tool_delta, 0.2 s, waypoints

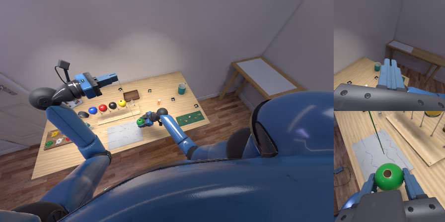R -197 768 374, -75 66 4, 5 0 100, 59. L -223 324 367, 74 17 65, 66 0 -75, 2. Base. Camera 1704, 0 85 53, 100 0 0

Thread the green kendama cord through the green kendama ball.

R503500503500501500490 L500500500500500500498 B500499500
